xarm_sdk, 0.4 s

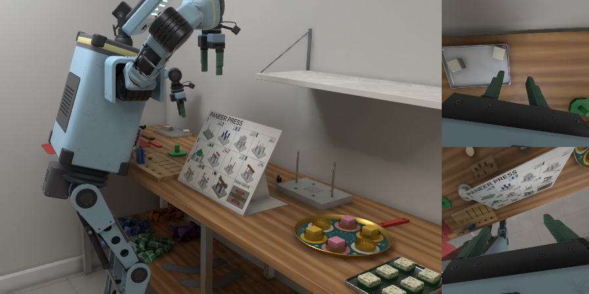R 289 -320 442, 0 0 -100, 0 -100 0, 110. L 495 488 130, 17 -3 -99, -11 -99 1, 45. Base. Camera -397 -1814 603, 42 87 -25, 90 -43 2
right.set_servo_cartesian([289.4, -320.1, 441.8, -179.9, -0.2, 0.0])
right.set_gripper_position(850)
left.set_servo_cartesian([494.5, 488.3, 129.6, 179.6, -9.8, -6.4])
left.set_gripper_position(347)
base.move(0.0, 0.0, 0.0)

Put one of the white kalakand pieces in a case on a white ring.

right.set_servo_cartesian([289.7, -320.2, 441.5, -179.9, -0.1, 0.0])
left.set_servo_cartesian([528.9, 538.5, 69.1, 179.4, -9.9, -9.6])
